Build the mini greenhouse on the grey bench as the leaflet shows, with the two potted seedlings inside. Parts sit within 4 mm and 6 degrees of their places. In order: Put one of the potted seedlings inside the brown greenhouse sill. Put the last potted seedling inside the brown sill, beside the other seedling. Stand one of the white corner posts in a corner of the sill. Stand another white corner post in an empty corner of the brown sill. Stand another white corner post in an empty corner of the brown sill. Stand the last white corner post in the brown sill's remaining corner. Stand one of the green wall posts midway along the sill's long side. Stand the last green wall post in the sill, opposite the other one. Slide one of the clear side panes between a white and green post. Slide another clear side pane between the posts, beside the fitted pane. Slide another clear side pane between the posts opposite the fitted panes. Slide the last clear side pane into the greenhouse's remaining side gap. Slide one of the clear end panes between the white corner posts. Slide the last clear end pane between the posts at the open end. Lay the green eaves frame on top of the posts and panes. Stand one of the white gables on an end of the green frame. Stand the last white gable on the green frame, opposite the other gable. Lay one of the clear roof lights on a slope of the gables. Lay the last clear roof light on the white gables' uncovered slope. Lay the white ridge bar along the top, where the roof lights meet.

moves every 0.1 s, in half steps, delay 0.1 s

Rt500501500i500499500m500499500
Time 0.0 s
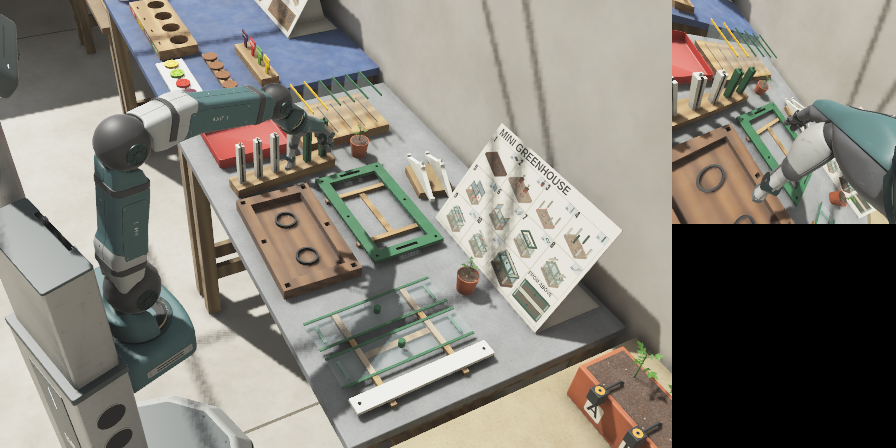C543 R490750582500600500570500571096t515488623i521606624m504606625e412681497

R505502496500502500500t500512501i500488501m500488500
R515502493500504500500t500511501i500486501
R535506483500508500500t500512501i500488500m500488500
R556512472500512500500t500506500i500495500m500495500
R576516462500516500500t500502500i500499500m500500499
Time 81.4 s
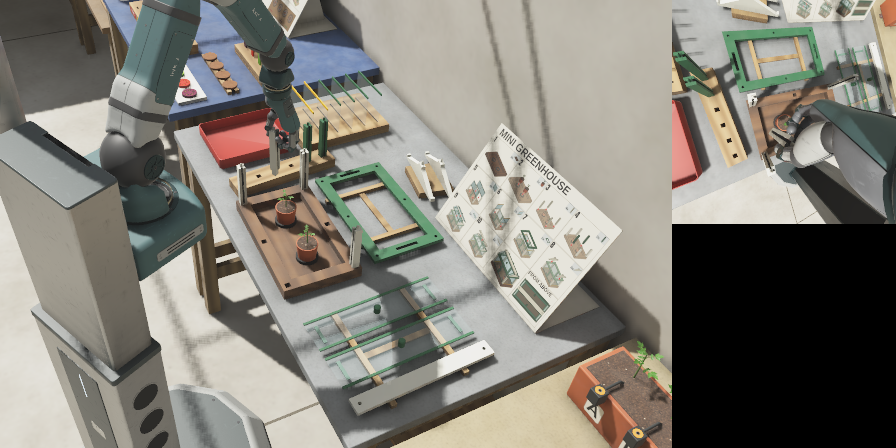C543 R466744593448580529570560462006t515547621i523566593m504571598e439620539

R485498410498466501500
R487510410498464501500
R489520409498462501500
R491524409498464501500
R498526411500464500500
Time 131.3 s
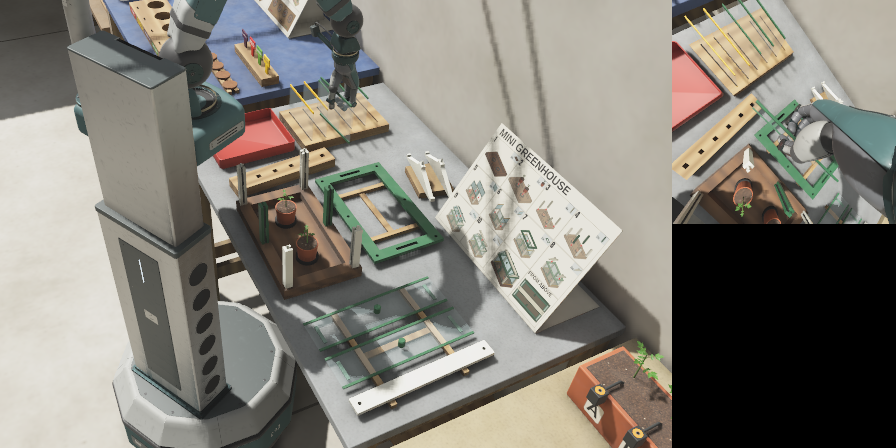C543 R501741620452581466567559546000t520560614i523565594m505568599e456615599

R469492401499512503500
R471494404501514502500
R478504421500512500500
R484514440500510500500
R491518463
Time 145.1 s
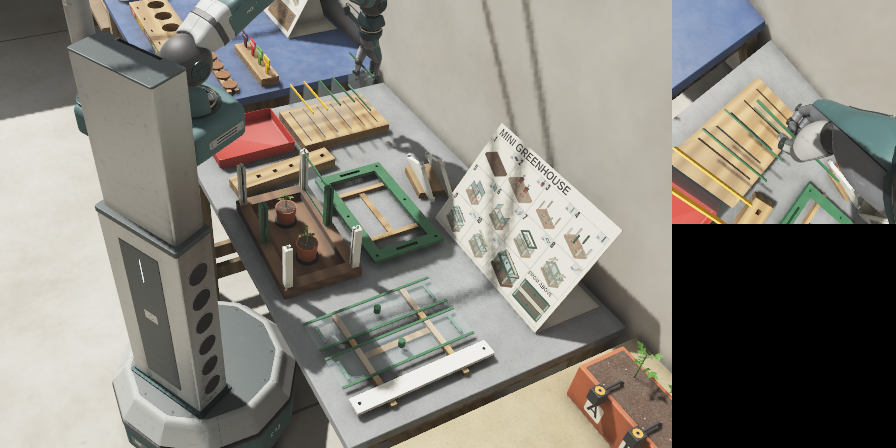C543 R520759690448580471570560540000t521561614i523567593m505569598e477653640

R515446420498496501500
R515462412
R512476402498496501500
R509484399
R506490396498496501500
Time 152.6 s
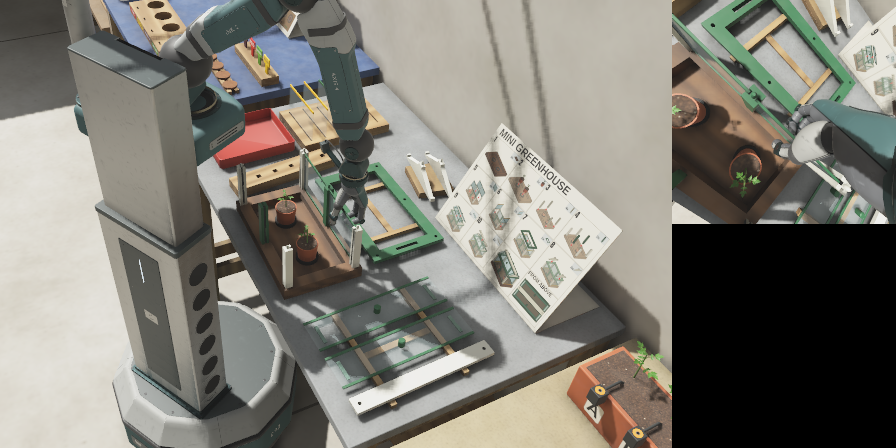C543 R507779556446579472570561538004t522548621i523566593m505568598e486638566

Rt498495502
Rt495504499
hold
Rt497504499
Rt498503499
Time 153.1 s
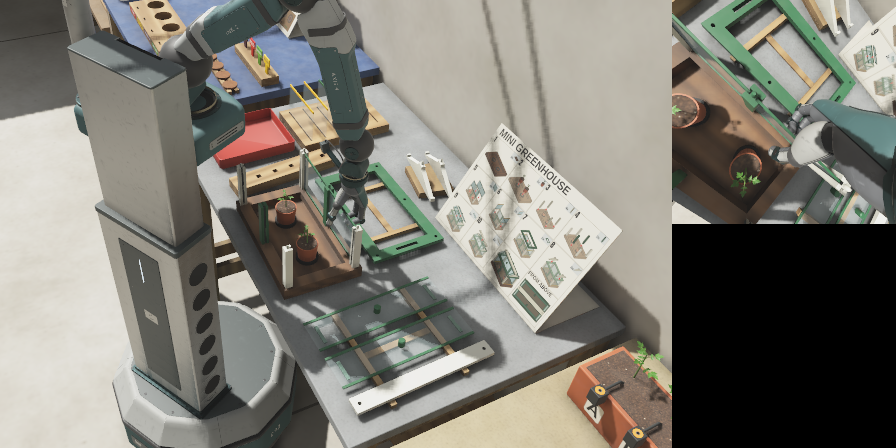C543 R507779556446579472570561538012t520541624i523567593m505569598e486638566

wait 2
R501498502t499502499
R503494501
R503482501t499501500
R503470501
R503452501
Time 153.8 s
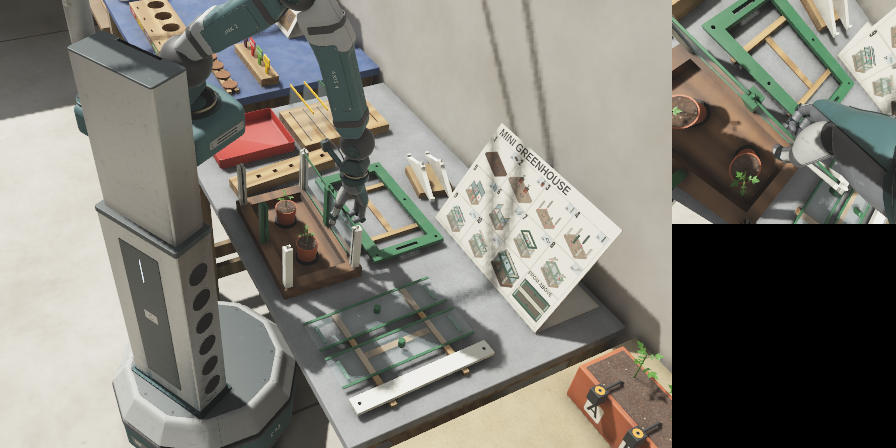C543 R508777556446579472570561538008t517545622i523567593m505569598e485637567

R499436504
R499430517
R500434535500498500500
R499450559501496502500
R499468580501496502500
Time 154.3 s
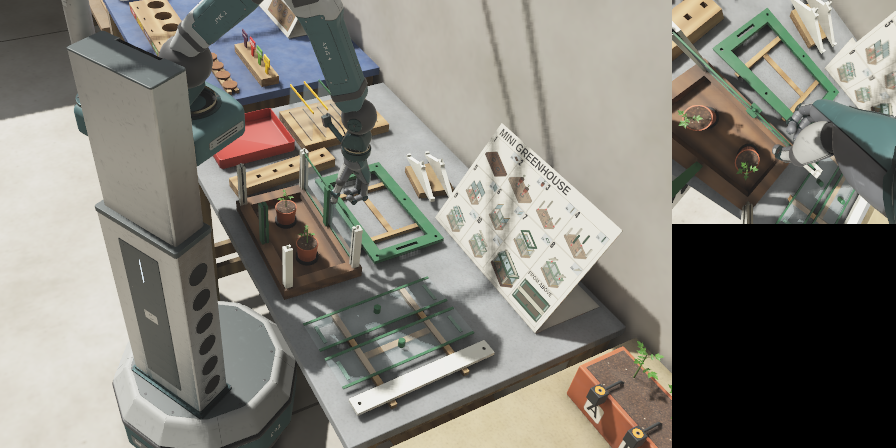C543 R508761560447580471570560539008t516545623i523567593m505569598e474626572

R499482592500496500500
R499492599500494500500
R500498601500494500500
R500502602500494500500
R500506602500494500500
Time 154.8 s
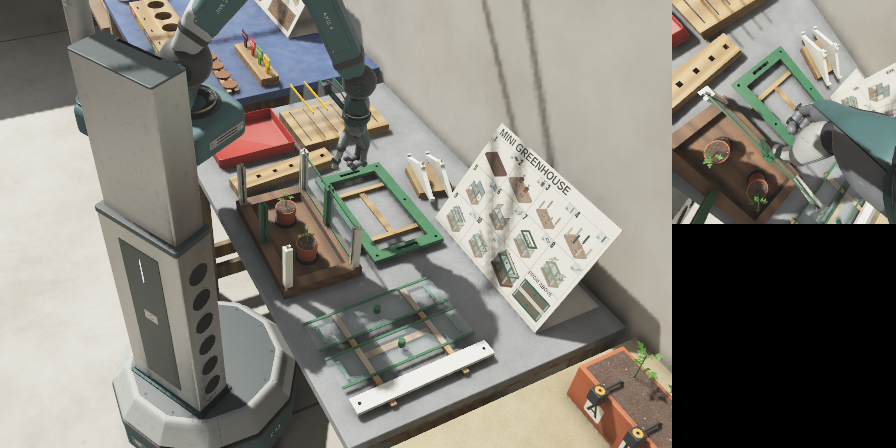C543 R508756584448580468567561542008t516545623i523567593m505569598e471622586

R498506603500494500500
R498506603500496500500
R501506604500496500500
R501506604
R499506605499498498500
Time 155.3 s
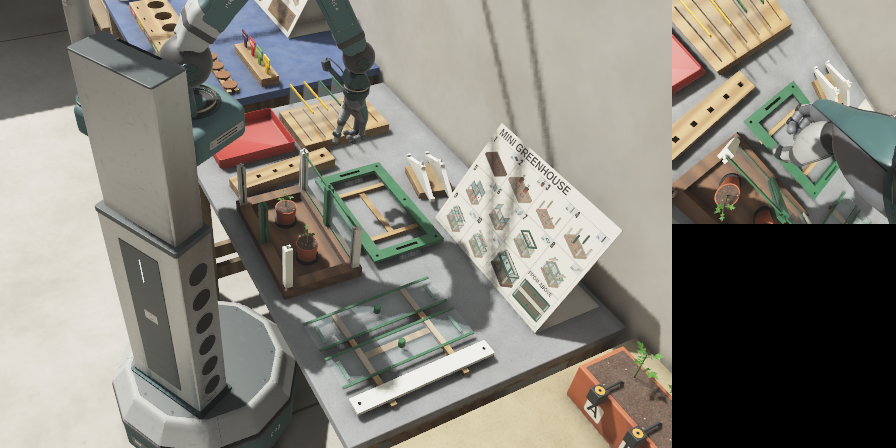C543 R508757612450579465565561546008t516545623i523567593m505569598e472624601

R499504605501498497500
R499504605
R499506605
R499506607500502500500
R501506606500504500500
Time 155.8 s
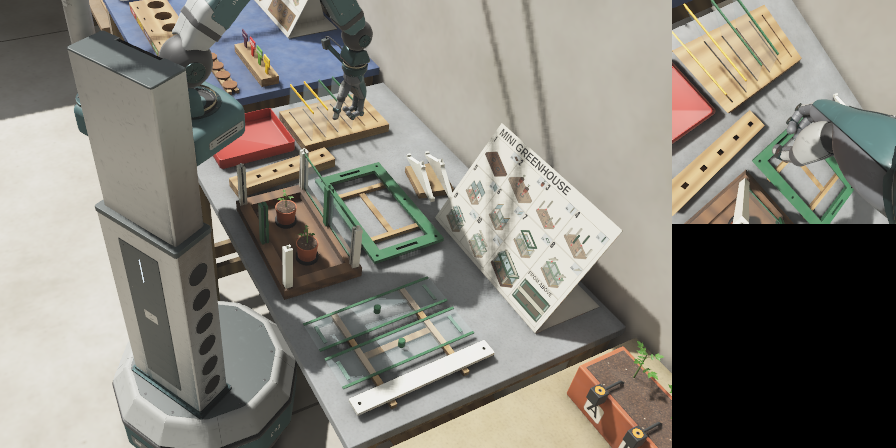C543 R508758640451580464564561547008t516545623i523567593m505569598e472628615

R499504607501506497500
R499504605501506497500
R499504605502506499500
R499506605500508500500
R500506602500510500500
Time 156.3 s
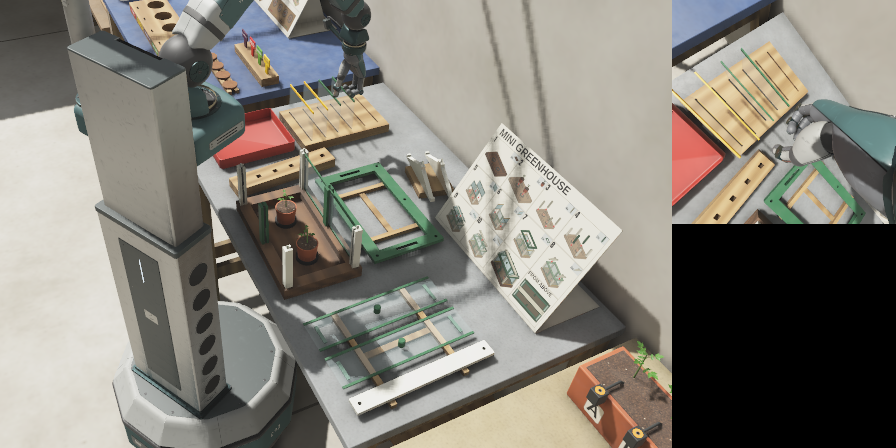C543 R508760669450580467567560544008t516545623i523567593m505569598e471637630

R500504594502508499500
R498502582501508497500
R499502557502506499500
R500502534502504499500
R500500515
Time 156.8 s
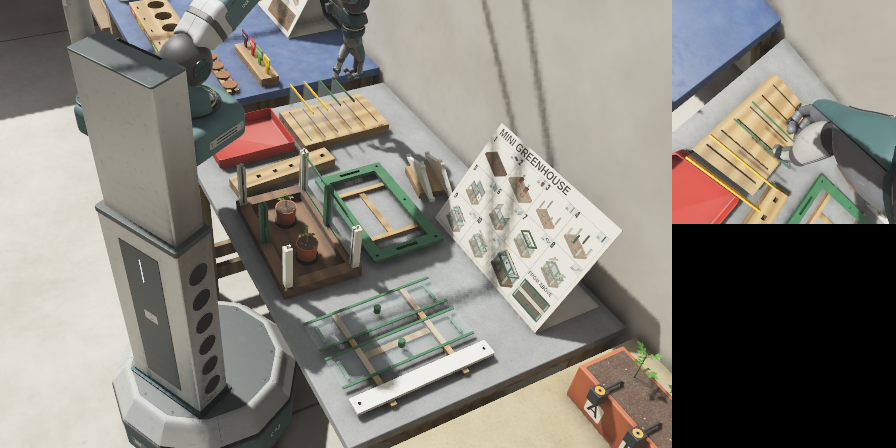C543 R508761693447580470569560539008t516545623i523567593m505569598e471647641

hold
R500500500500500500500
hold
hold
R499502498t513505499i499497501m500497502
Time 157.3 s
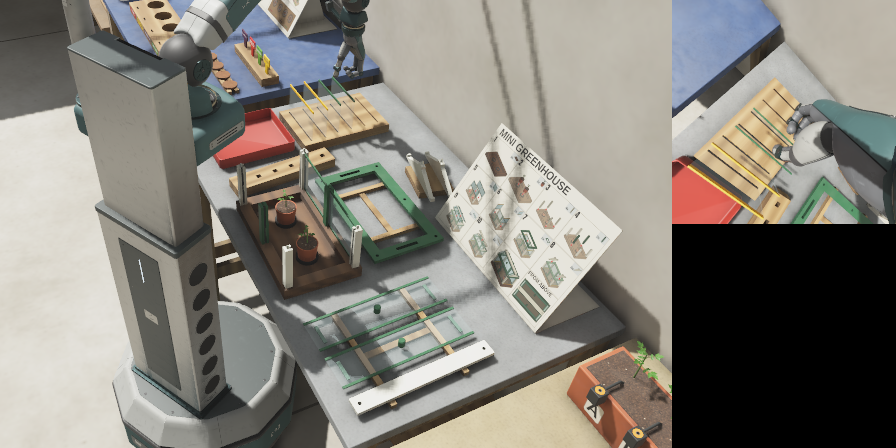C543 R508761695447580471570560539008t516545623i523567593m505569598e471648642

R499506498t535516490
R500508500t545530476
R500506500t535541462
Rt517534467
Rt503522478
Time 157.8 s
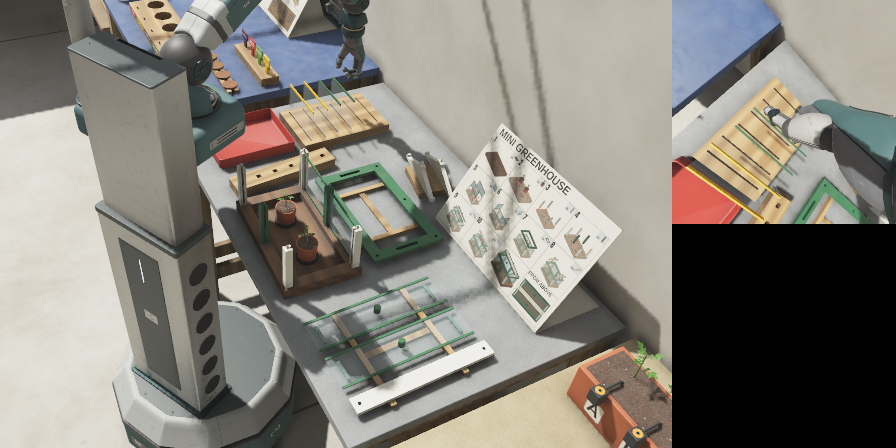C543 R508762695447580471570560539000t567580594i522564594m505566600e471649642

Rt497511490
Rt497505496
Rt501492507
Rt501491506
Rt504491504
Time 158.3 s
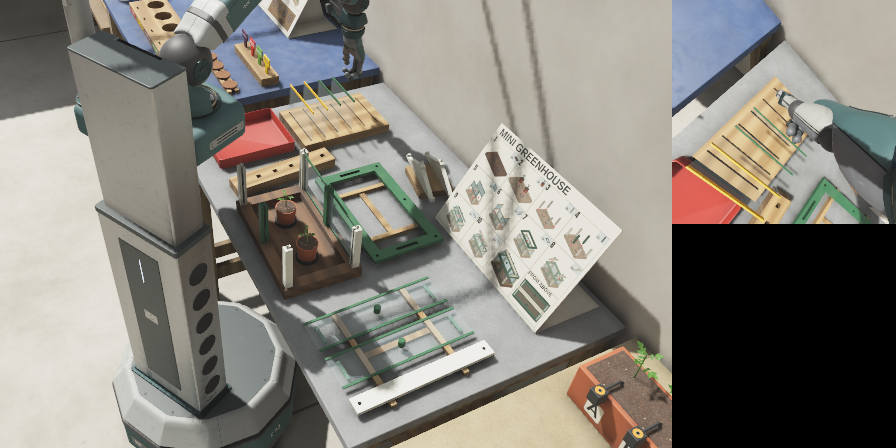C543 R508762695447580471570560539000t567591583i522564594m505566600e471649642

Rt523473506
Rt525471505
Rt521468506
Rt509472506
Rt505475506
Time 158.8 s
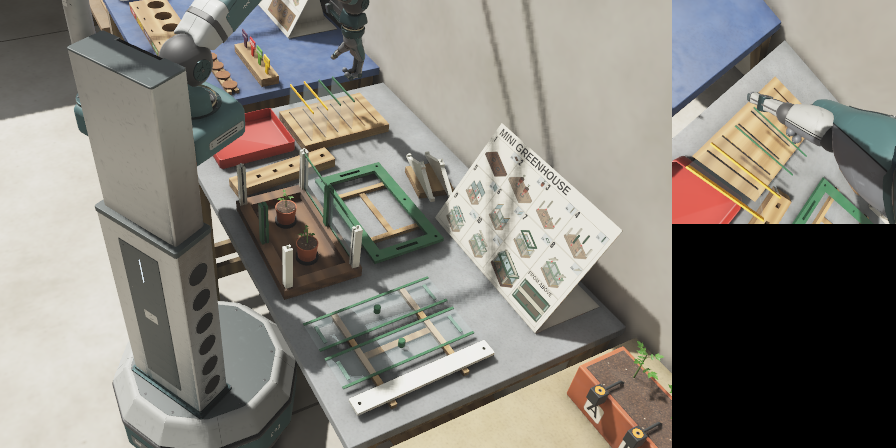C543 R508762695447580471570560539000t593556591i522564594m505566600e471649642

Rt501476506
Rt498477506
Rt495478507
Rt494476505
Rt492476504
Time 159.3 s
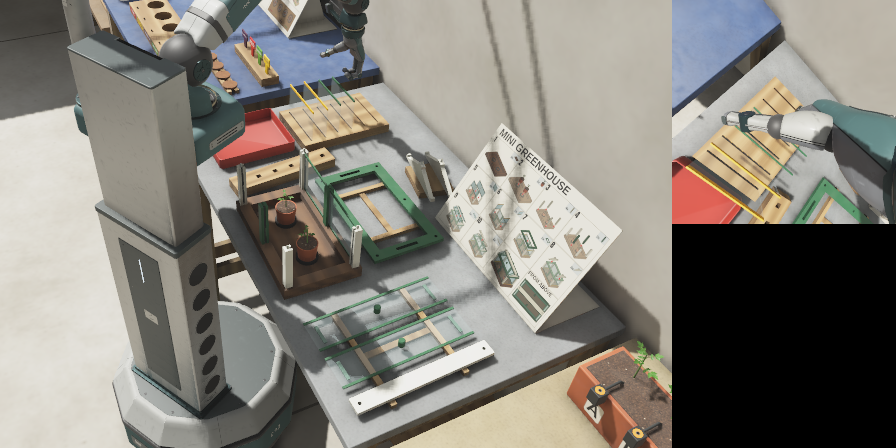C543 R508762695447580471570560539030t591520602i522564594m505566600e471649642

R500502500t490477504
R500508500t489481504
R500516500t488487504
R500520500t487492506
R500518500t485496507
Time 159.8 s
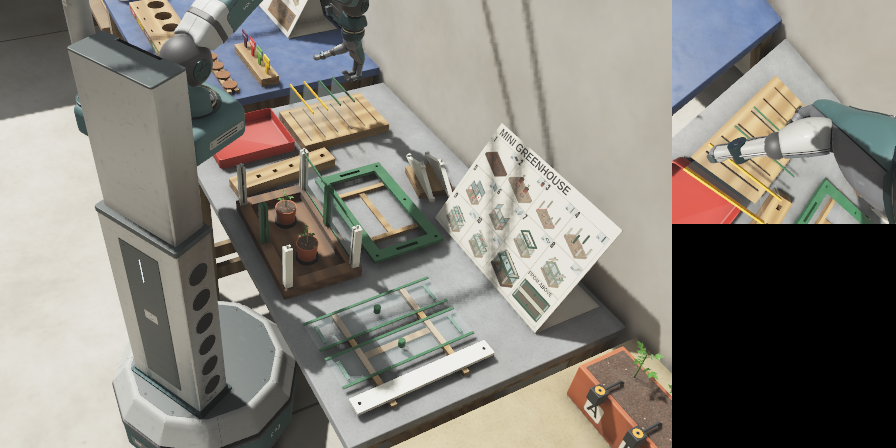C543 R508765695447580471570560539060t575490608i522564594m505566600e471650642

R497510499t482497508
R497504499t484499506
Rt484499505
Rt484500504
Rt482499504
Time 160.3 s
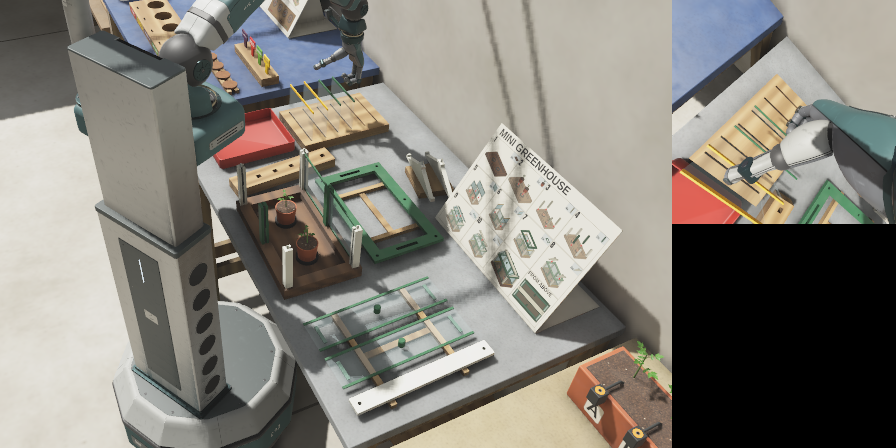C543 R507766694447580471570560539063t549487619i522564594m505566600e472651643

Rt480500503
Rt479501502
Rt481502501
hold
Rt494509502
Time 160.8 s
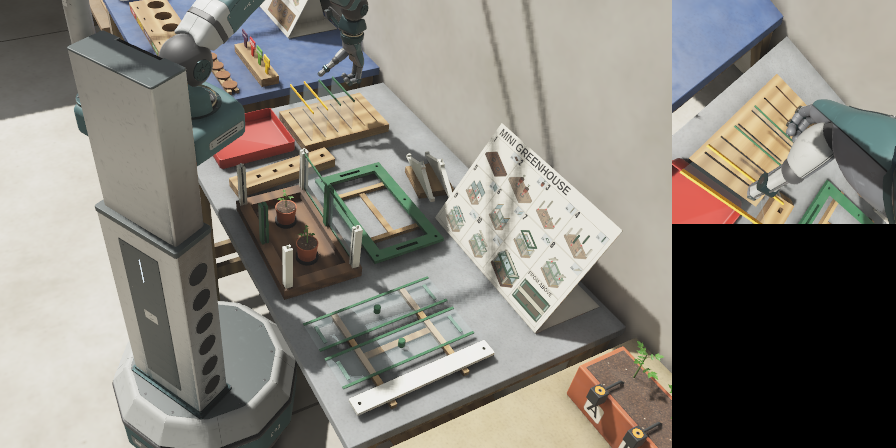C543 R507766694447580471570560539063t519488623i522564594m505566600e472651643

Rt497519502
Rt497528504
Rt498530503
Rt500529501
hold
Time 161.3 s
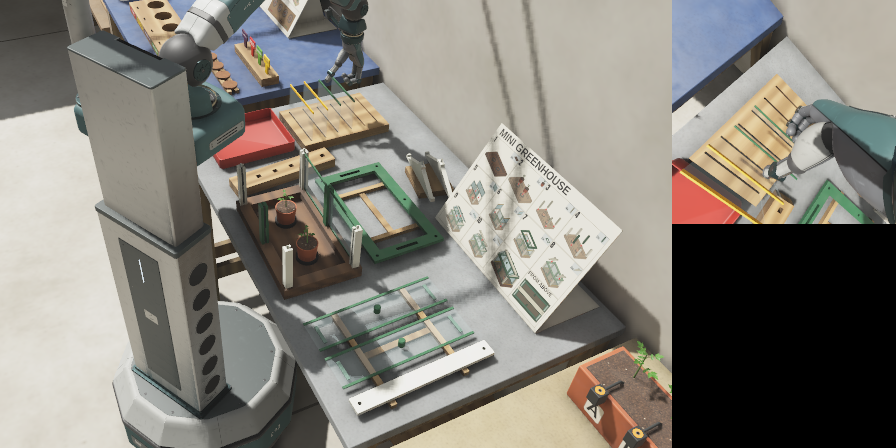C543 R507766694447580471570560539031t513519627i522564594m505566600e472651643

Rt501512499
Rt501507498
Rt501507498
Rt502506497
Rt501504498
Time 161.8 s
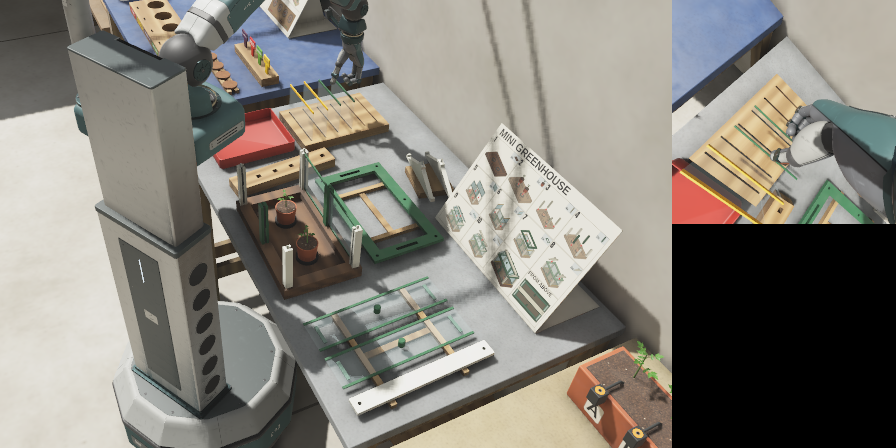C543 R507766694447580471570560539012t515538625i522564594m505566600e472651643

hold
hold
R505504503
R508508504
R508520504t500501500
R507534502
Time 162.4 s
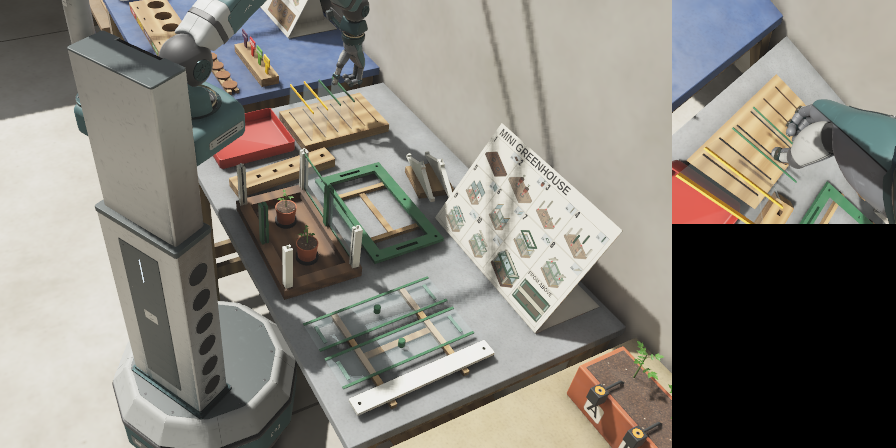C543 R508768695447580471570560539009t515541623i522564594m505566600e472652643

R504548501
R503554501t500501500
R500554500
R500546500t500501499
R497530499
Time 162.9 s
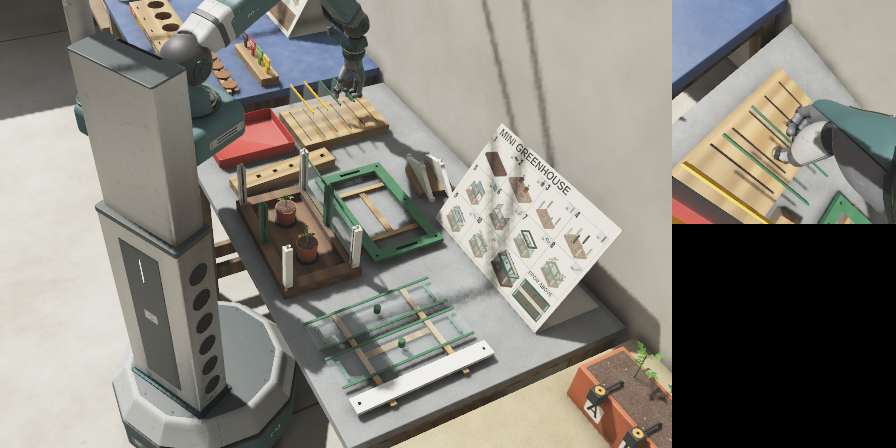C543 R509781695447580471570560539008t515542623i522564594m505566600e475661646

R495516497
R495508497t501501500
R495504497t501501500
hold
hold
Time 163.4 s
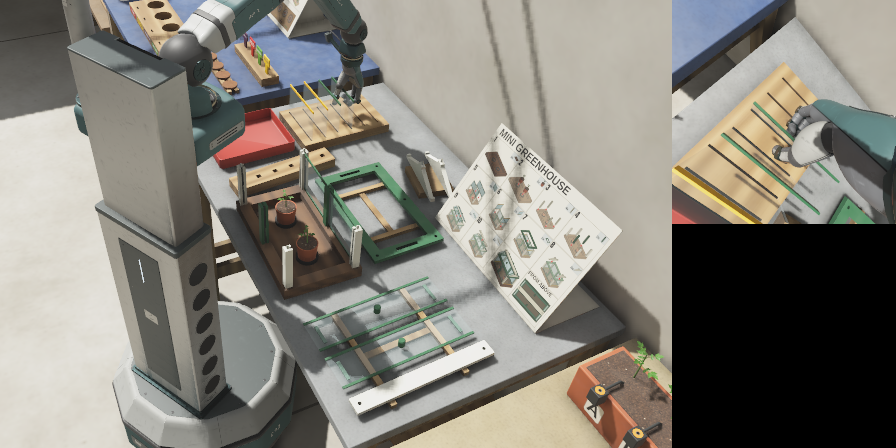C543 R508785695447580471570560539006t516544623i522564594m505566600e476664647

hold
hold
Rt503514494
Rt503515493
Rt503515492
Rt503514491
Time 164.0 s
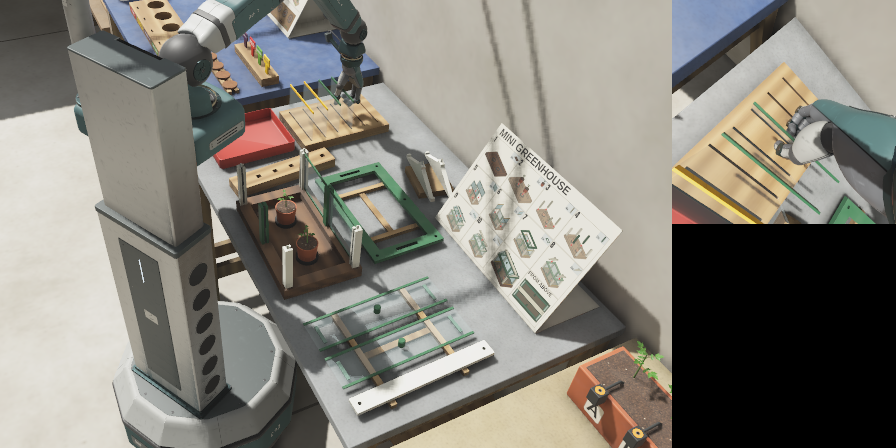C543 R508784695447580471570560539000t518554619i522564594m505566600e476664647

Rt503514490
Rt503513490
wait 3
R500496500
R500492500
R503484501
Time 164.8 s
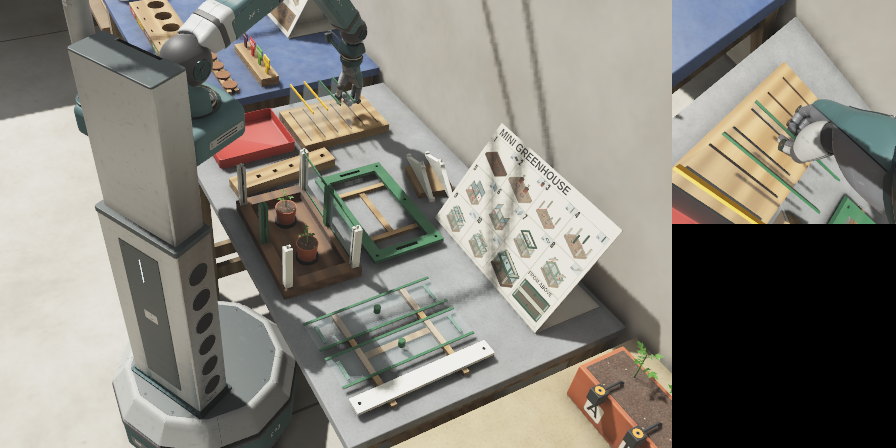C543 R508784695447580471570560539000t520560615i522565594m505568599e476664647

R503476501
R502468499
R501462497
R507458487500508500500
R511454474500520500500
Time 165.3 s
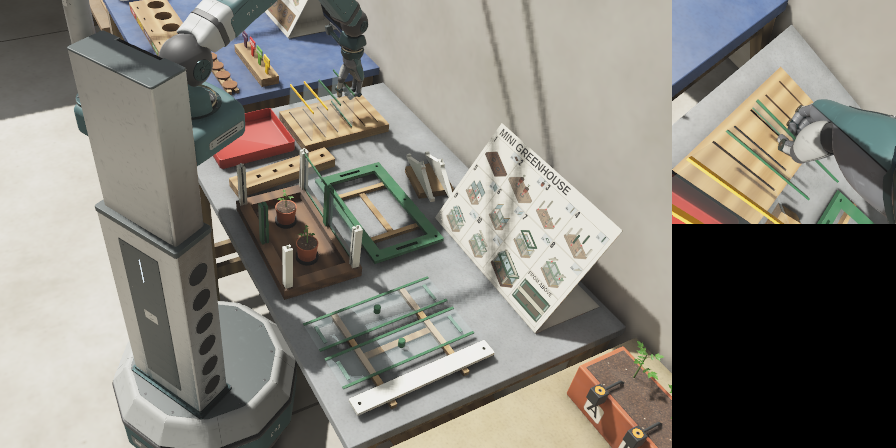C543 R508777695447580471570560539000t520560614i522565593m505568599e474659646

R519456454500536500500
R527462437498548501500
R533468425499556503500
R534470420500560500500
R532470419500562500500
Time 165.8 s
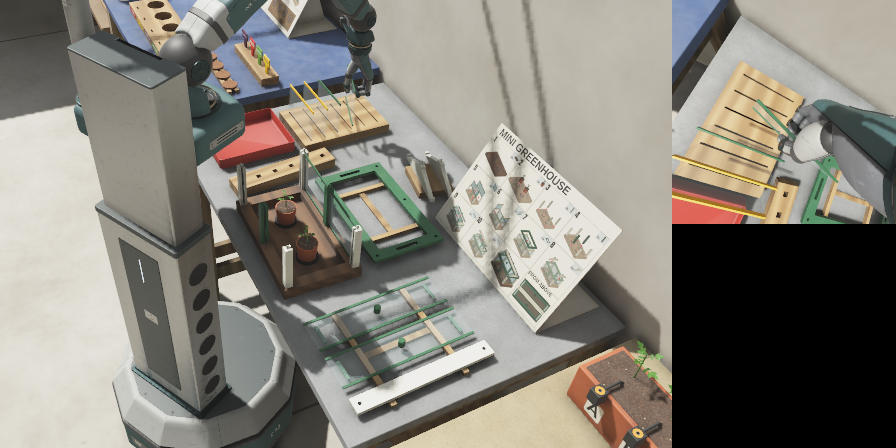C543 R514767682440580491579560511000t520560614i522565593m505568599e476647635

R528470416498564501500
R526472415499564503500
R523472413498564501500
R520472414500564500500
R515472414500564500500
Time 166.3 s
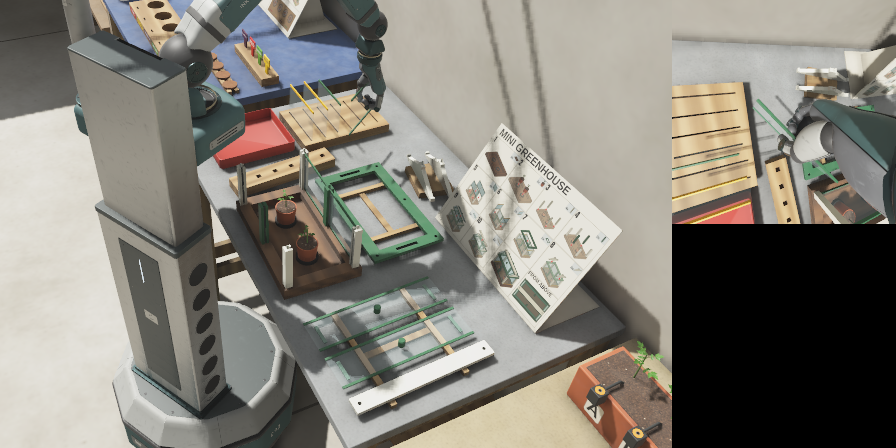C543 R521759660446580527571560465000t520560614i522565593m505568599e476635620

R513470412499564503500
R509470414499564503500
R505472413500566500500
R501472414500564500500
R498470413499564503500
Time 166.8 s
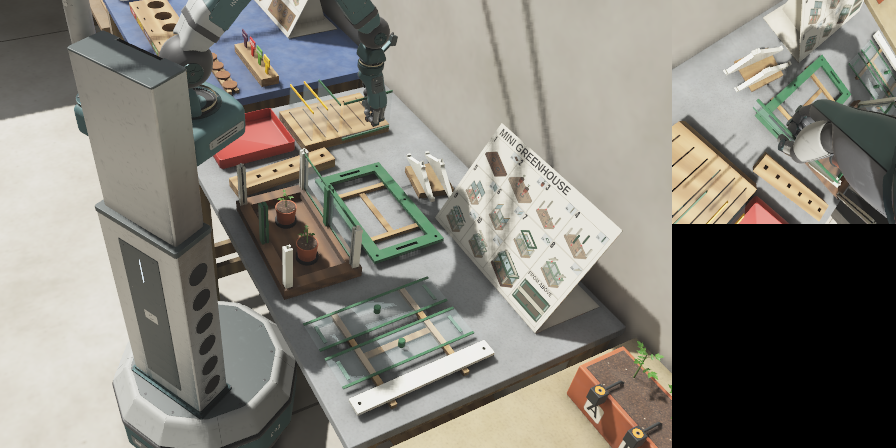C543 R525751638471580553538560430000t520560614i522565593m505568599e472625606

R494472414499564503500
R491472415500564500500
R485470417500564500500
R480470416499566503500
R479472419499564503500
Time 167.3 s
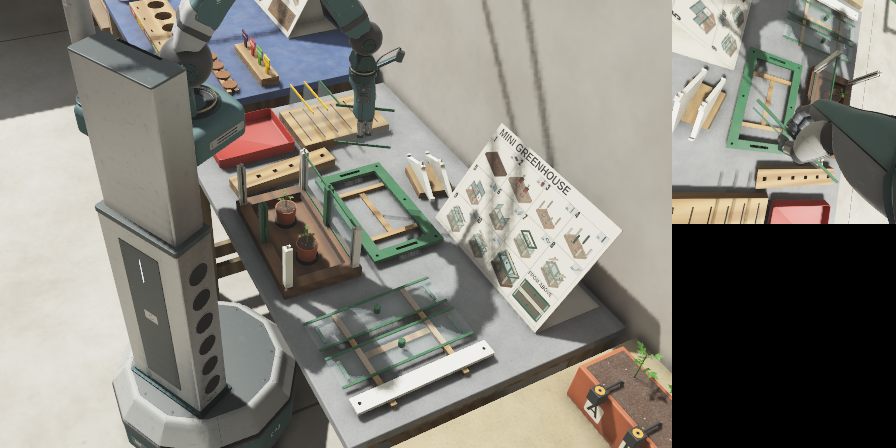C543 R524743615506580560491560421000t520560614i522565593m505568599e463617595

R480476427500558500500t507511492
R479478439500550500500
R483484459501534502500
R490492476501520502500t504510492
R496498489501510502500
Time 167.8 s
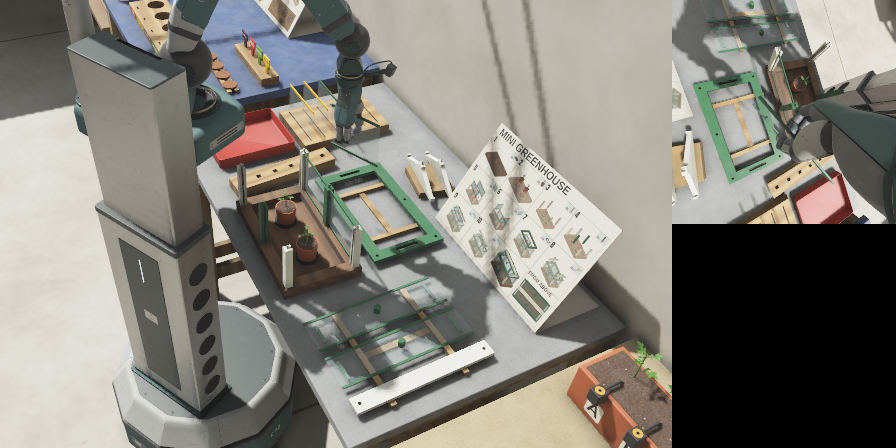C543 R519737596533580550454560434000t524560614i522566593m505567599e453612588

Rt503509493
R500498500500500500500
hold
hold
B499500497
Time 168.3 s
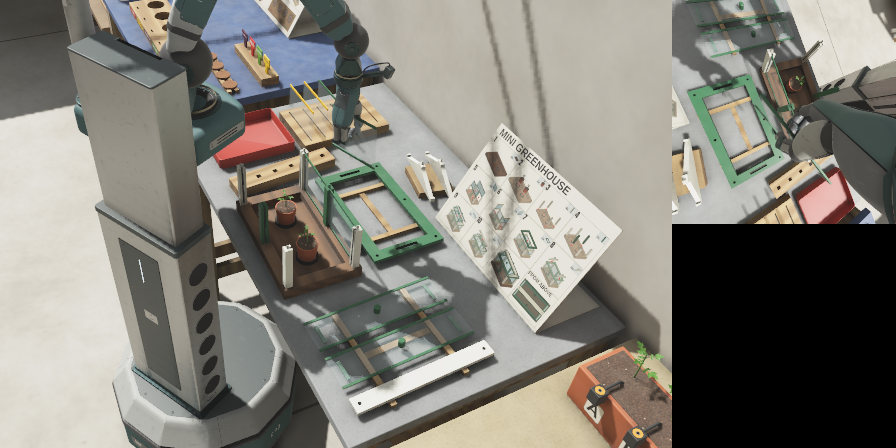C543 R519736595535580548451559436000t525560614i522566593m505567600e452612588

B498500491
R500500500 B497500483
B497500476
B495500469
B494500463
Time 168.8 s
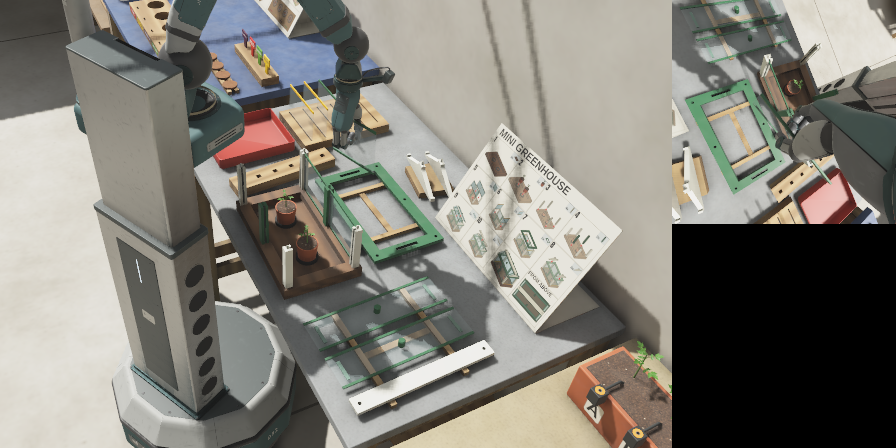C543 R519737589537580546448559438000t525560614i522566593m505567600e452612585

R499500498 B493500457
B492500451
B491500446
R499498498 B490501440
B489501436
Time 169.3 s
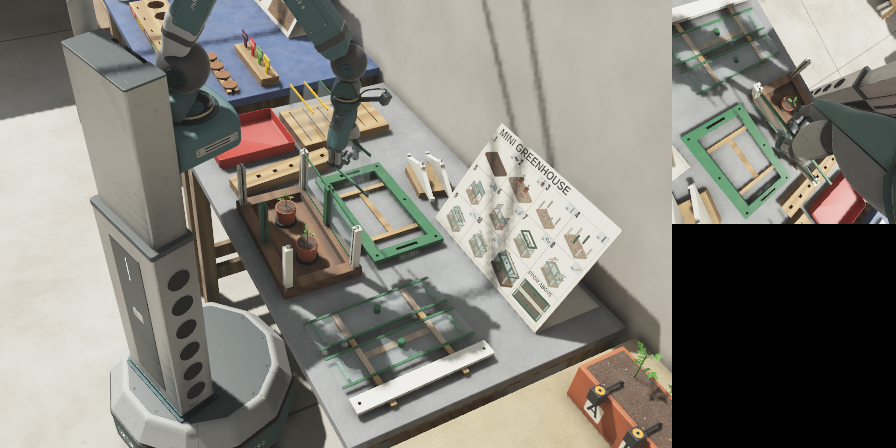C543 R518737568544580540439559448000t525560614i522566593m505567600e451612575

B488501431
B488501428
R500500500 B488501424
B487501422
B486501419
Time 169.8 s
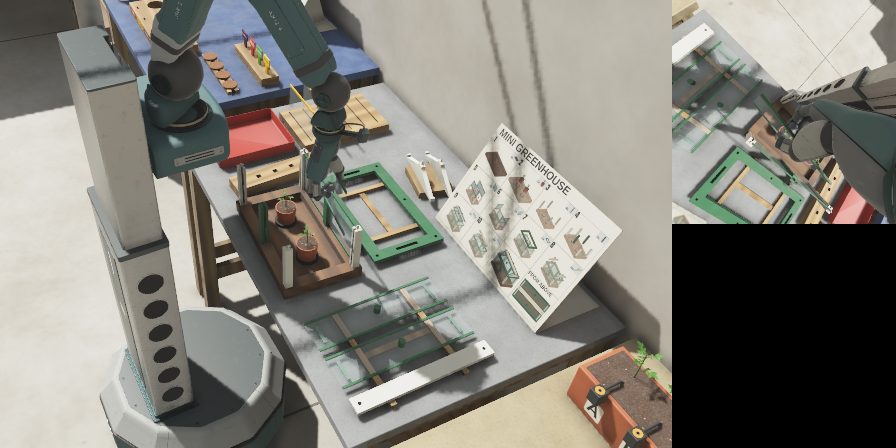C543 R509736537553580527427559466000t525560614i522566593m505567600e446612561

B486501417
B486501416
R500500500 B486501415
B486501415
B486501415
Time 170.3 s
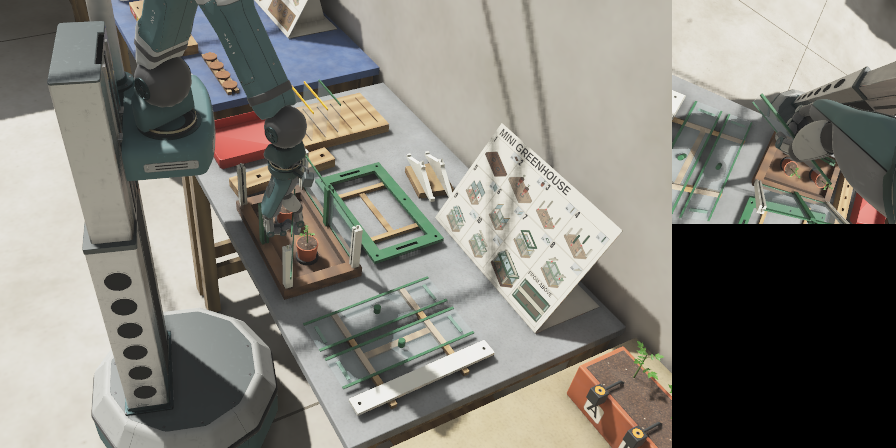C543 R487737504559580509420559490000t525560614i522566593m505567600e435612547

B486501416
B486501418
B487501420
B487501422
B488501426
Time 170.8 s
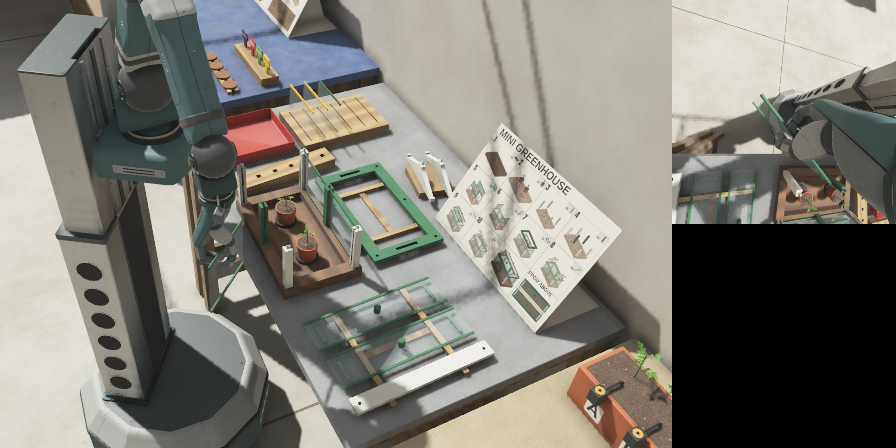C543 R457737480559580490421559515000t525560614i522566593m505567600e421612536

B488501430
B489501434
B490501438
B491501443
R503500501 B491501449
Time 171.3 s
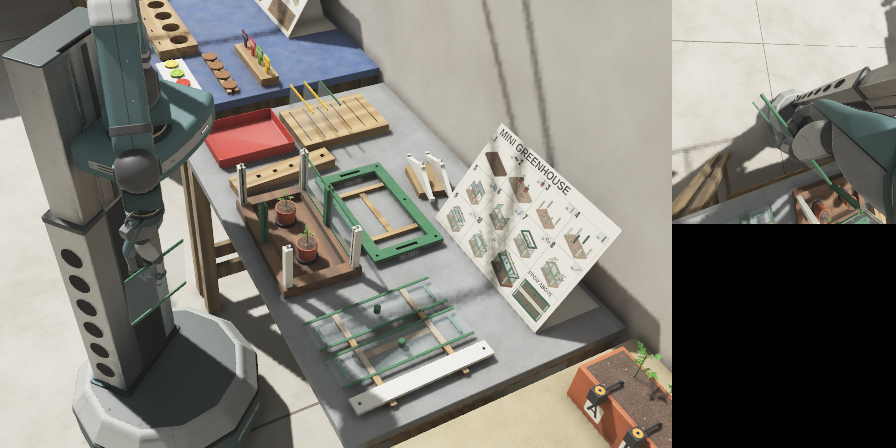C543 R427737467554580475428559535000t525560614i522566593m505567600e406612531

B492501455
B493501461
B495501467
B496501474
B497501480
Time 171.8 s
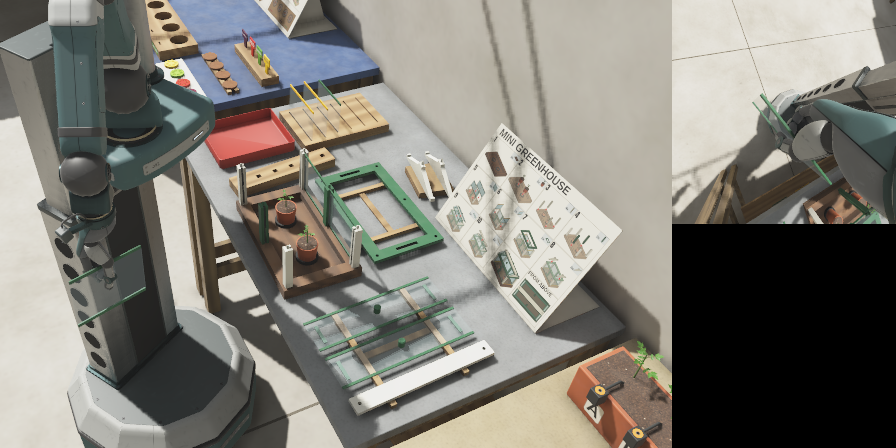C543 R407737464549580467434559546000t525560614i522566593m505567600e397612530

B498501486
R503500501
B499501501
B499501510
B499501520
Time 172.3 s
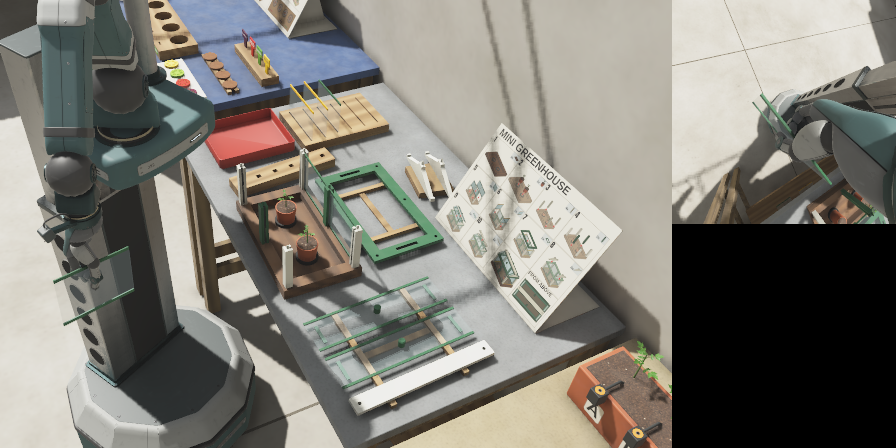C543 R402737463548580465436559549000t525560614i522566593m505567600e395612530

B499501529
B499501537
B499501545
B498501553
R502498499 B497500559
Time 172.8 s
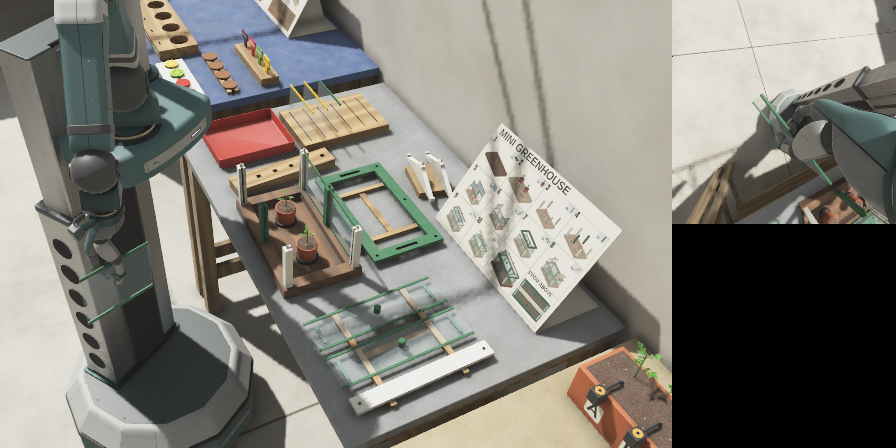C543 R413737467552580471431559542000t525560614i522566593m505567600e399612533

B497500566
R501500502 B497500571
B497500575
B496500579
B496500582
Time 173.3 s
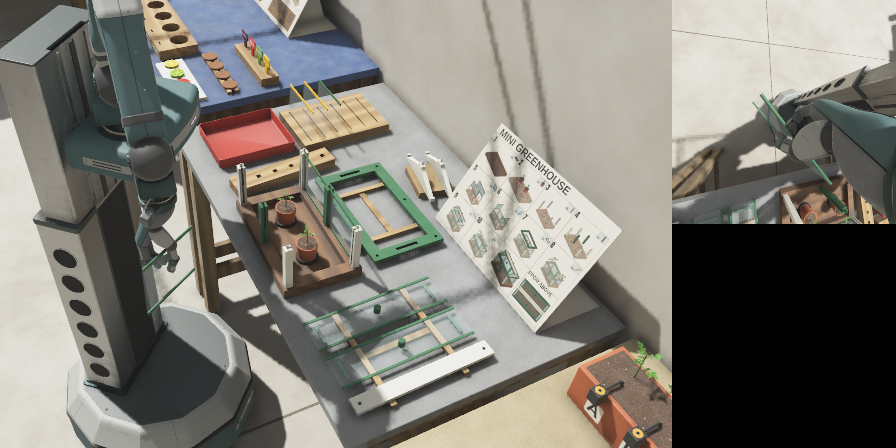C543 R436737479557580484423559523000t525560614i522566593m505567600e406612539

B496501583
B496501584
B496501583
B496501582
B497501579
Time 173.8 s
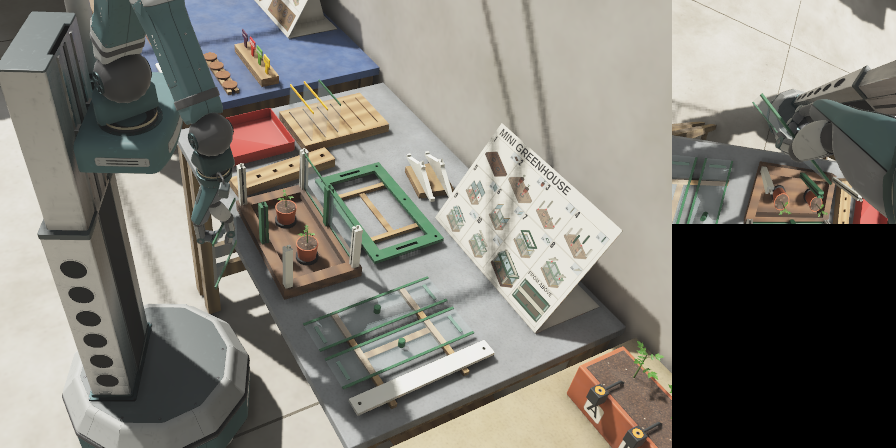C543 R459737500559580502420559499000t525560614i522566593m505567600e412612548

B497501575
B496501570
B496501564
B497501559
B497501552
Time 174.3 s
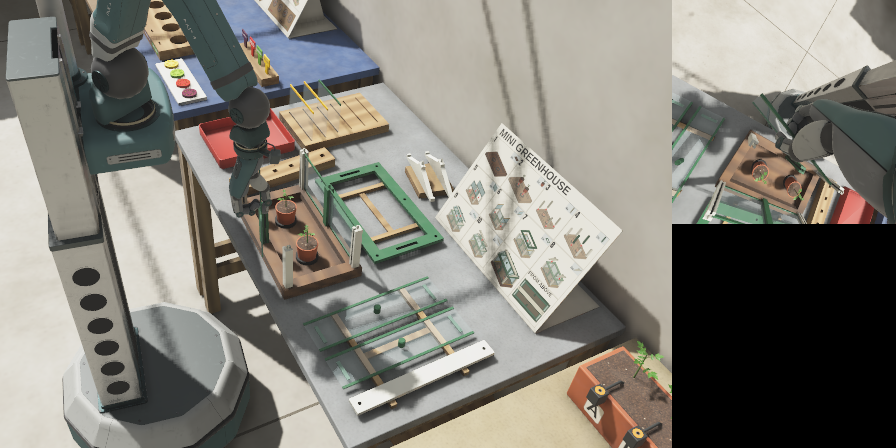C543 R473737524557580518423559477000t525560614i522566593m505567600e415612558

R502500499 B498501543
B498501534
B498501525
R499500498 B498501517
hold
